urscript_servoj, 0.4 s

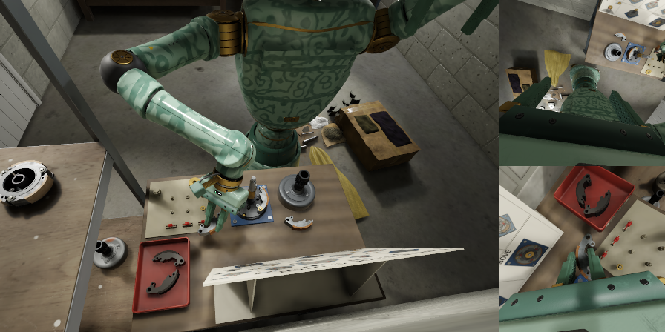R joints 111 52 -113 112 -149 93 79, 552 -309 930, 42 -29 -86, -64 -77 -5, 23. L joints 161 28 -103 86 -92 140 -173, 374 138 1322, 3 -1 -100, 0 -100 1, 110. Torso joints 281. Base. Camera 781 -286 1527, -55 12 -83, 14 99 6
servoj([1.9311, 0.9002, -1.9758, 1.9507, -2.5948, 1.6238, 1.3828]) # right
rq_move(202) # right
servoj([2.8037, 0.4873, -1.7945, 1.4985, -1.6141, 2.4496, -3.0163]) # left
rq_move(0) # left
set_torso([0.281])
set_base([0.000, 0.000, 0.0000])

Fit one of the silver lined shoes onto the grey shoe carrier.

servoj([2.0384, 1.2833, -1.9875, 2.1871, -2.3185, 1.2375, 0.6042]) # right
rq_move(255) # right
servoj([2.7948, 0.4918, -1.7914, 1.5075, -1.6132, 2.4402, -3.0058]) # left
set_torso([0.283])
set_base([0.000, 0.000, 0.0001])
